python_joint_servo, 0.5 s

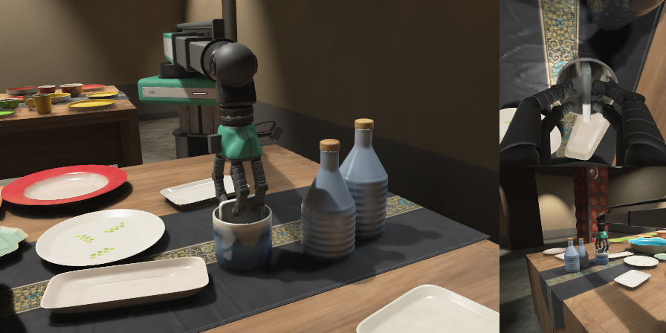R joints -34 237 237 0 -90 -15, 843 531 866, 0 0 -100, 65 76 0, 27, tips 18 -22 146, 18 22 146, -18 22 146, -18 -22 146. Torso joints 782. Camera 1540 805 1173, -90 -32 -30, -33 94 -3
arm.servo_j([-0.590, 0.237, 0.237, -0.001, -1.571, -0.268])
arm.gripper.move(0.027)
arm.move_thumb(0.018, -0.022, 0.146)
arm.move_index(0.018, 0.022, 0.146)
arm.move_middle(-0.018, 0.022, 0.146)
arm.move_ring(-0.018, -0.022, 0.146)
torso.move(0.782)

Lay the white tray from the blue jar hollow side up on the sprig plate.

arm.gripper.move(0.013)
arm.move_thumb(0.018, -0.014, 0.146)
arm.move_index(0.018, 0.014, 0.146)
arm.move_middle(-0.018, 0.014, 0.146)
arm.move_ring(-0.018, -0.014, 0.146)
